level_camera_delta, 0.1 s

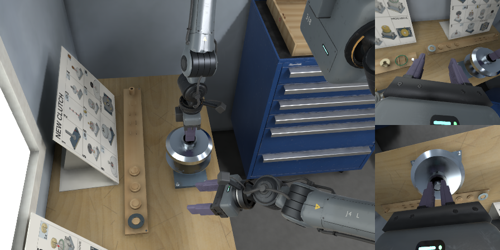R 35 916 768, 0 100 0, 11 0 -99, 19. L 53 858 503, -78 57 26, 31 0 95, 60. Base. Camera 1073, 2 75 66, 100 -3 0

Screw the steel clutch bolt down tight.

R500500500500500500498 B500500500
